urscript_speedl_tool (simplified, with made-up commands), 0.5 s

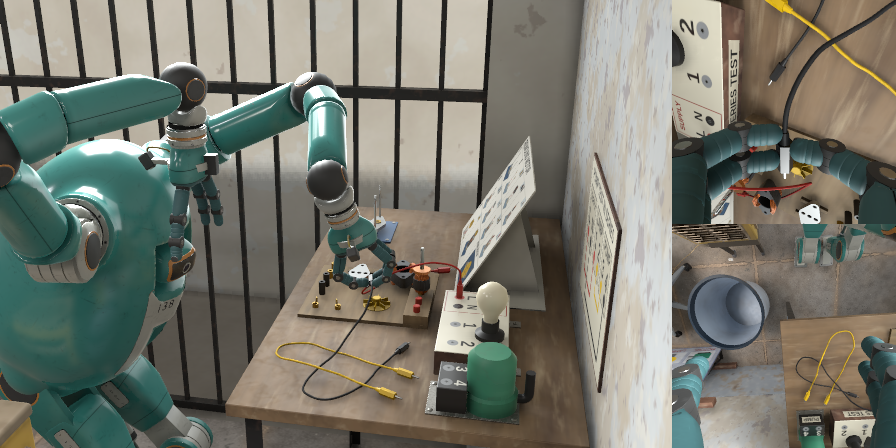R -230 471 1160, 0 100 0, 22 0 98, 126, tips 0 -75 146, 12 74 147, -12 74 147. L 62 652 1339, 35 93 12, -94 35 6, 6, tips 0 13 129, 12 -10 131, -12 -11 131. Base. Camera 778, 0 37 93, 100 1 0

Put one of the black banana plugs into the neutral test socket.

right: speedl(in_tool([0.000, 0.000, 0.000, 0.00, 0.00, 0.00]), a=5)
right: rq_move(0)
right: set_thumb([0.000, 0.000, 0.000])
right: set_index([0.000, 0.000, 0.000])
right: set_middle([0.000, 0.000, 0.000])
left: speedl(in_tool([-0.024, -0.104, -0.086, 0.67, -0.06, -1.26]), a=5)
left: rq_move(255)
left: set_thumb([0.000, -0.004, -0.001])
left: set_index([0.000, 0.002, -0.001])
left: set_middle([0.000, 0.004, -0.001])
set_base([0.000, 0.000, 0.000])
